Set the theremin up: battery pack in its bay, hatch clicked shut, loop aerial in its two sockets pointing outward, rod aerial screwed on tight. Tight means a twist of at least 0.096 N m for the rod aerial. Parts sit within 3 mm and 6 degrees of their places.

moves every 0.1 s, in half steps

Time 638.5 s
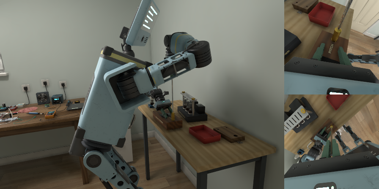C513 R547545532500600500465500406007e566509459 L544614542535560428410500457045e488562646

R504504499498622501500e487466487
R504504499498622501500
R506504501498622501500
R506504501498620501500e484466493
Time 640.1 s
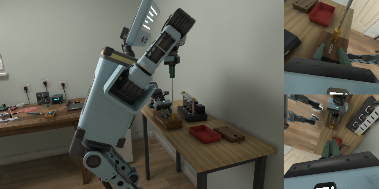C513 R547545532499600501571500571007e544477456 L544614542535560428410500457045e488562646

R504502499497620500500e461470512
R504502499497582500500
R506502498497534500500
hold
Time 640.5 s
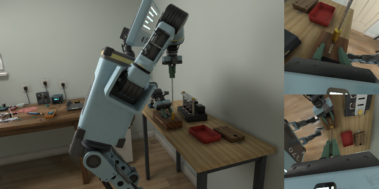C513 R547546532500600501598500520007e539473457 L544614542535560428410500457045e488562646

hold
R503500500500500500500
hold
hold
hold
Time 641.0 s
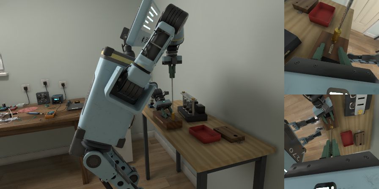C513 R547546532500600501598500520007e539473457 L544614542535560428410500457045e488562646

R503500500500500500516
hold
hold
hold
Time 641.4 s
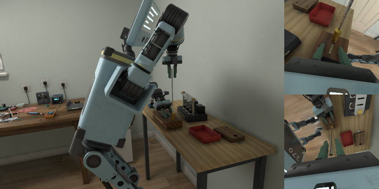C513 R547545532500600501598500520023e539473457 L545614542535560428410500457045e488562646

R503502500498490501500
R503502500498448501500
R503502500498404501500
R504502499500386500500
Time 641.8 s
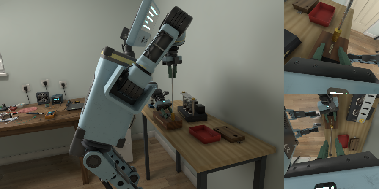C513 R547546532499600500584501555023e544477457 L544614542535560428410500457045e488562646

R503502500501382502500
R500502500501382502500e540542495
R501502502501382502500
R500500500500382500500e531538500
